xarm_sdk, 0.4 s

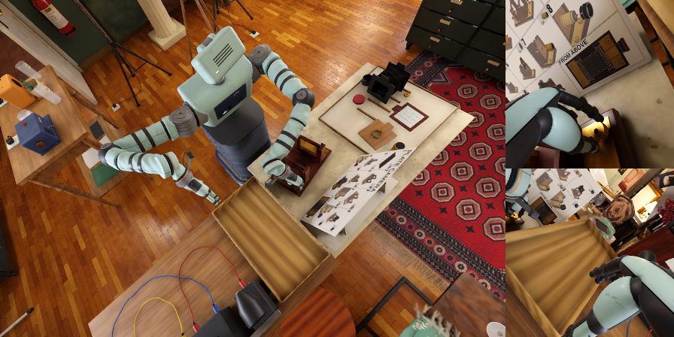R 458 -342 254, 0 0 -100, 99 17 0, 81, tips 13 -10 103, 18 89 104, 3 90 105. L 608 -40 45, 0 0 -100, -85 -53 0, 3, tips 1 -29 105, 25 -53 107, 6 -37 59. Base. Camera 872 -261 1037, -43 12 -89, 63 75 -20
right.set_servo_cartesian([458.3, -342.2, 253.8, 179.9, 0.0, 99.9])
right.set_gripper_position(850)
right.move_thumb(12.6, -10.3, 103.3)
right.move_index(17.8, 89.0, 104.3)
right.move_middle(3.4, 89.6, 105.3)
left.set_servo_cartesian([607.8, -39.8, 44.8, 179.8, 0.1, -58.2])
left.set_gripper_position(36)
left.move_thumb(1.3, -29.3, 104.7)
left.move_index(24.7, -53.3, 106.5)
left.move_middle(5.7, -37.2, 58.6)
base.move(0.0, 0.0, 0.0)

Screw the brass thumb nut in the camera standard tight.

right.set_servo_cartesian([458.4, -342.0, 253.8, 179.9, 0.1, 99.9])
left.set_servo_cartesian([607.8, -39.5, 44.3, 179.7, 0.1, -58.2])
left.set_gripper_position(141)
left.move_thumb(4.9, -21.0, 103.9)
left.move_index(19.9, -60.2, 105.7)
left.move_middle(5.7, -37.2, 58.8)
base.move(0.0, -0.2, 0.0)
